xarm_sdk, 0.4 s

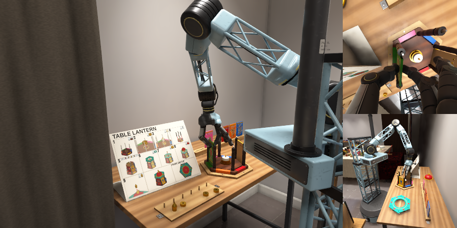R 571 172 944, -1 -10 -100, -10 -99 10, 0, tips 0 -12 176, 30 94 177, 0 11 178, -30 98 176. Base. Camera -551 699 1377, 94 -26 -21, -27 -96 -2
arm.set_servo_cartesian([571.1, 171.9, 943.7, 174.3, 0.2, -5.6])
arm.set_gripper_position(0)
arm.move_thumb(0.0, -12.1, 176.0)
arm.move_index(30.3, 94.4, 176.7)
arm.move_middle(0.0, 10.5, 178.1)
arm.move_ring(-30.3, 98.0, 175.5)
base.move(0.0, 0.0, 0.0)

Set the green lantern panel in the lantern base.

arm.set_servo_cartesian([571.2, 172.3, 937.7, 174.3, 0.2, -5.6])
arm.move_thumb(0.0, -2.6, 172.3)
arm.move_index(30.3, 94.4, 176.8)
arm.move_middle(0.0, -7.2, 170.0)
arm.move_ring(-30.3, 97.9, 175.6)
base.move(0.1, 0.0, 0.0)
